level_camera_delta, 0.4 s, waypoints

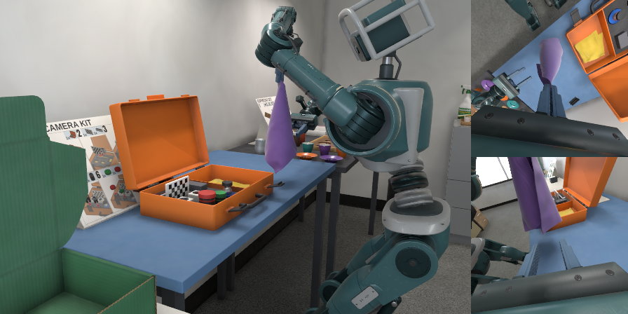R 224 246 1579, -52 40 -76, -83 -1 56, 40. L 155 37 1463, -4 99 15, -97 0 -25, 2. Base. Camera 417, 0 21 98, 100 -1 0

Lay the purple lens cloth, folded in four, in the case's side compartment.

R478494467497509502500 L500500500500500500501 B500500500
